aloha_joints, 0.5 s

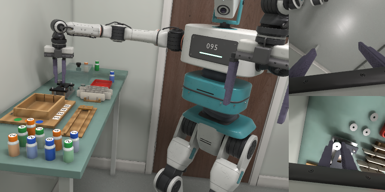R joints 85 72 -79 58 -94 95 116, 453 -619 61, 0 0 -100, -77 64 0, 23. L joints -36 133 49 96 124 -90 36, 445 294 229, 0 0 -100, 0 100 0, 128. Torso joints 328. Base. Camera 1091 481 457, -71 -61 -34, -67 74 9
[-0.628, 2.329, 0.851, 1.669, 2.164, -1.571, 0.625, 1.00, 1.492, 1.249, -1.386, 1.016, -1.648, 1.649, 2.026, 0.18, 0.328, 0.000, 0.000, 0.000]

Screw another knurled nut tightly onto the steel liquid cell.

[-0.627, 2.329, 0.851, 1.668, 2.164, -1.571, 0.625, 1.00, 1.492, 1.249, -1.386, 1.016, -1.648, 1.650, 2.040, 0.27, 0.328, 0.000, 0.000, 0.000]
